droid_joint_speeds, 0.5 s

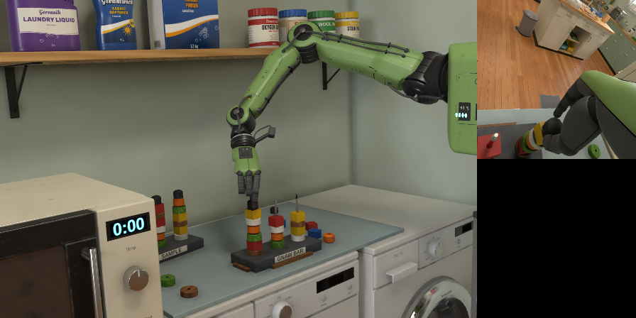R joints -47 123 91 39 72, 464 -373 181, 0 0 -100, 44 90 0, 18, tips 16 23 124, 15 70 126, 6 43 72, -10 40 65. Torso joints 773. Base. Camera 1114 745 508, -47 -86 -17, -87 49 -5

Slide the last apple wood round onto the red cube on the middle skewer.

[0.16, -0.09, -0.07, 0.24, -0.19, 0.62, -0.001, -0.023, 0.000, 0.000, 0.026, 0.000, 0.001, 0.002, 0.001, 0.000, 0.000, 0.000, 0.000, 0.000, 0.000, 0.000]
